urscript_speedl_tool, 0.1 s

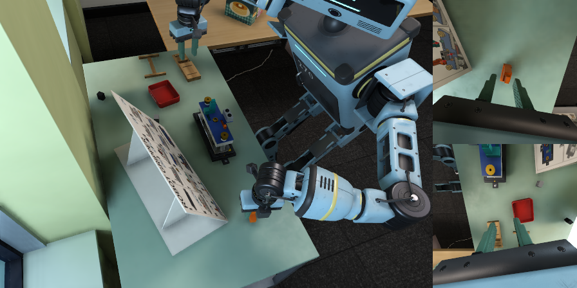R -38 651 836, 0 100 0, -84 0 -55, 37. L 190 832 346, 0 100 0, 99 0 11, 36. Base. Camera 874, 7 81 58, 100 -9 0

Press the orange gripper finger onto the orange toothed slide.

speedl(in_tool([0.000, 0.000, 0.000, 0.00, 0.00, 0.00]), a=5) # right
rq_move(170) # right
speedl(in_tool([0.004, -0.004, 0.057, 0.00, 0.00, 0.00]), a=5) # left
rq_move(173) # left
set_base([0.000, 0.000, 0.00])
